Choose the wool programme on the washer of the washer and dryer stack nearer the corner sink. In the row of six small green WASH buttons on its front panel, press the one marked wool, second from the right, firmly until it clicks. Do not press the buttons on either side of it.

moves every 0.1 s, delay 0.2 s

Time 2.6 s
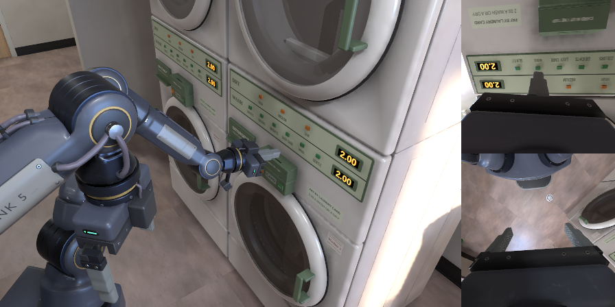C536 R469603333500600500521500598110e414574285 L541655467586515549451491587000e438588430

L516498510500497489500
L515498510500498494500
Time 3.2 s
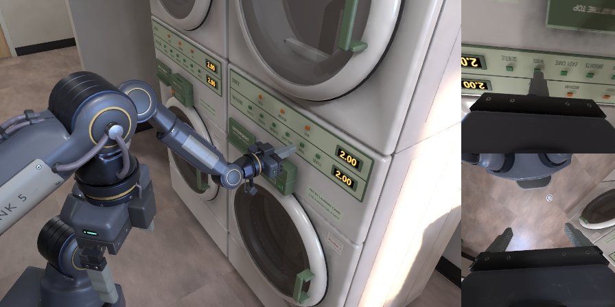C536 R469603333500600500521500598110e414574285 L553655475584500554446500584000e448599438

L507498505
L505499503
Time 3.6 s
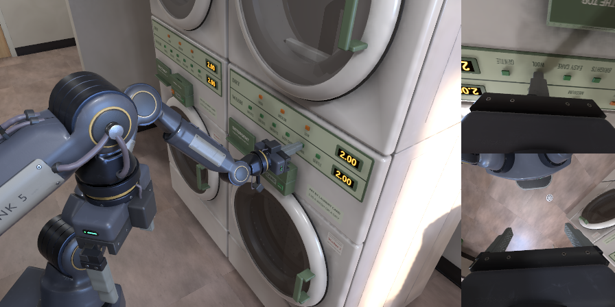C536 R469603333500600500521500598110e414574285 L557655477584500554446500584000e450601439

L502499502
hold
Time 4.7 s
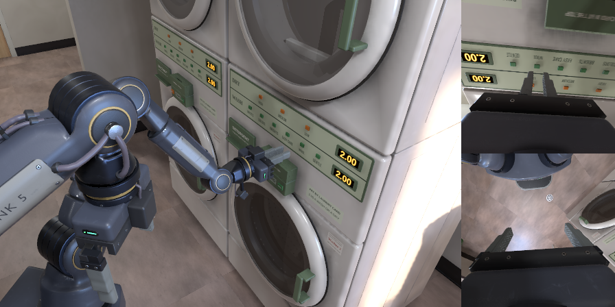C536 R469603333500600500521500598110e414574285 L539655466584500554446500584041e442592434

L485499490500500500540
L490499494501500500540
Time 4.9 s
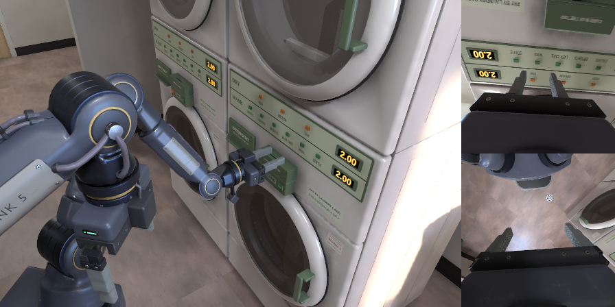C536 R469603333500600500521500598110e414574285 L535655463584500554446500584062e440590432

L495499497
hold
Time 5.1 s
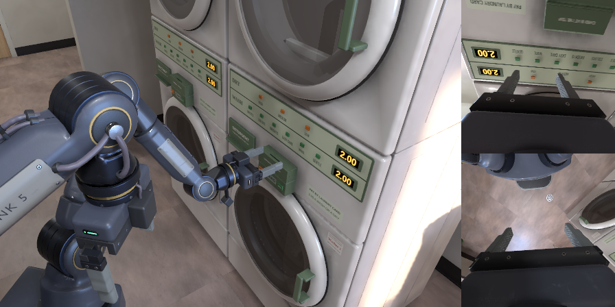C536 R469603333500600500521500598110e415574285 L533655462584500554446500584091e440590431

hold
hold
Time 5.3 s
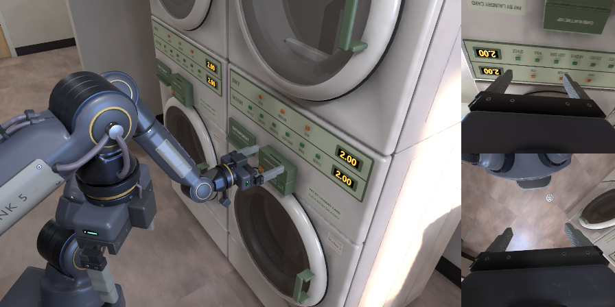C536 R469603333500600500521500598110e415574285 L532655461584500554446500584110e440590431

hold
L498498499
hold
L498498499
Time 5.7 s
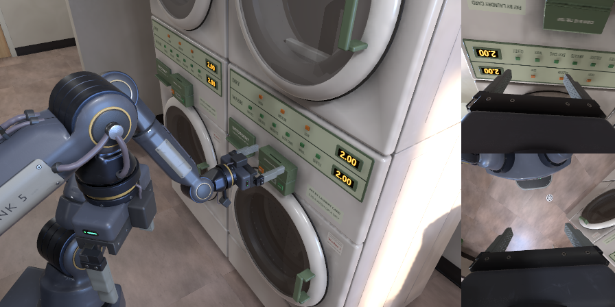C536 R469603333500600500521500598110e414574285 L532655461584500554446500584110e439590431

hold
hold
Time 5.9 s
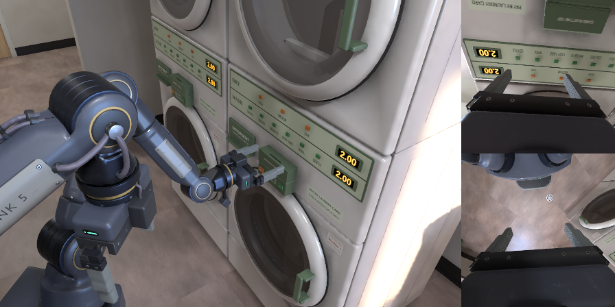C536 R469603333500600500521500598110e414574285 L532655461584500554446500584110e439589431

hold
hold
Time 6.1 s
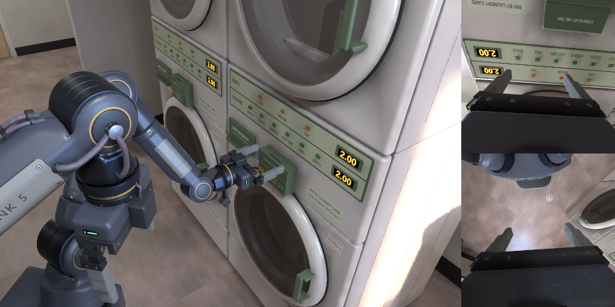C536 R469603333500600500521500598110e414574285 L532655461584500554446500584110e439589431

hold
hold
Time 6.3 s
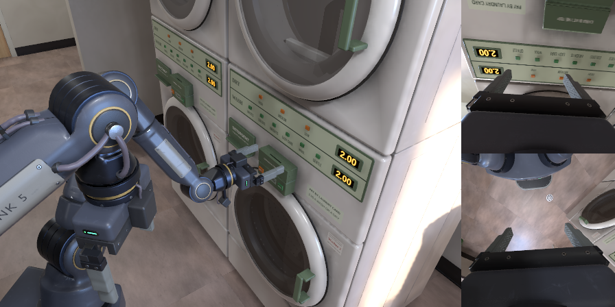C536 R469603333500600500521500598110e414574285 L532655461584500554446500584110e439589431

hold
hold
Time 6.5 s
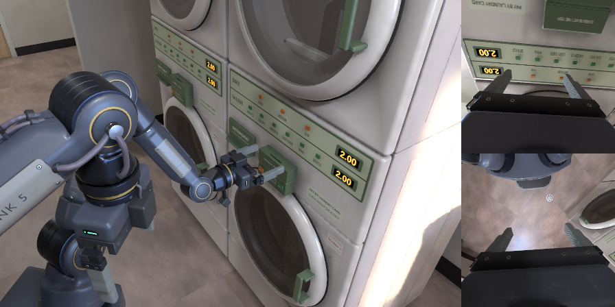C536 R469603333500600500521500598110e414574285 L532655461584500554446500584110e439589431

hold
hold
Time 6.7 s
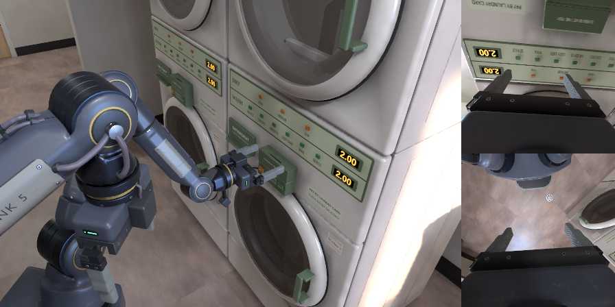C536 R469603333500600500521500598110e415574285 L532655461584500554446500584110e439589431

done
